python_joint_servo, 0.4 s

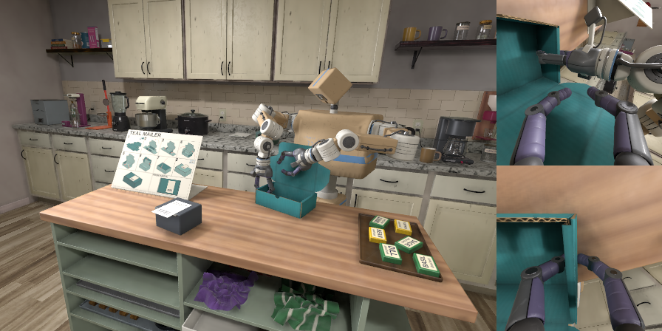R joints 107 -5 -119 58 -73 31 -118, 465 -105 20, -5 0 -100, 0 -100 0, 4, tips 0 -19 145, 0 2 144. L joints 92 26 -85 85 -39 32 -98, 438 -31 165, -11 -88 -46, 16 -48 86, 24, tips 0 21 146, 0 -20 147. Torso joints 448. Base. Camera 1370 551 468, -74 -61 -27, -64 77 3
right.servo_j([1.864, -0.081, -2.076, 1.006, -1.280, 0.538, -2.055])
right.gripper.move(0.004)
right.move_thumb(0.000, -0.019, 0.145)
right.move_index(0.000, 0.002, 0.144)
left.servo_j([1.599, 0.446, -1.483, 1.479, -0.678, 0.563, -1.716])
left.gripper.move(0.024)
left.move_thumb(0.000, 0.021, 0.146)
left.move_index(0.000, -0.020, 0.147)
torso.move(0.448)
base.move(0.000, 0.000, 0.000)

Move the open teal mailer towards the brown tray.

right.servo_j([1.864, -0.081, -2.075, 1.007, -1.280, 0.537, -2.054])
right.gripper.move(0.000)
right.move_thumb(0.000, 0.009, 0.130)
right.move_index(0.000, -0.034, 0.116)
left.servo_j([1.610, 0.538, -1.289, 1.443, -0.821, 0.690, -1.240])
